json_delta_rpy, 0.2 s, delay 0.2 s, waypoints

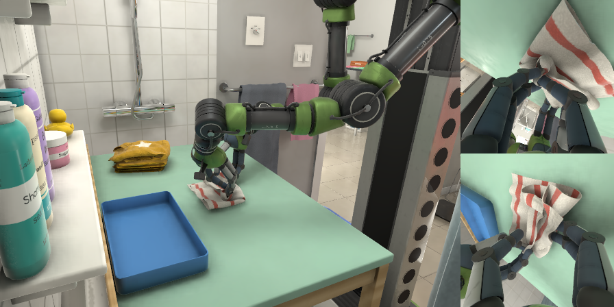R 518 -119 847, 48 26 -83, -79 -29 -55, 43, tips 0 -31 145, 12 30 146, -12 29 147. L 537 -42 844, -52 -2 -85, 52 -80 -30, 0, tips 0 9 144, 12 -3 146, -12 2 145. Base. Camera 890 697 1238, -41 -85 -34, -91 42 3

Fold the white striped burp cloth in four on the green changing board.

{"right": {"position": {"x": 5.4, "y": -2.5, "z": -4.0}, "rotation": {"roll": -2.0, "pitch": 13.8, "yaw": 3.9}, "grip": 0.18, "thumb": {"thumb_x": 0.0, "thumb_y": 16.5, "thumb_z": -3.5}, "index": {"index_x": 0.0, "index_y": -13.3, "index_z": -2.2}, "middle": {"middle_x": 0.0, "middle_y": -13.5, "middle_z": -2.4}}, "left": {"position": {"x": -0.6, "y": 0.4, "z": -0.4}, "rotation": {"roll": -0.1, "pitch": -0.7, "yaw": 0.0}, "thumb": {"thumb_x": 0.0, "thumb_y": -29.2, "thumb_z": -19.0}, "index": {"index_x": 0.0, "index_y": 22.7, "index_z": -13.5}, "middle": {"middle_x": 0.0, "middle_y": 21.0, "middle_z": -13.2}}, "base": {"forward": -0.9, "left": 0.6, "turn_left": 0.0}}
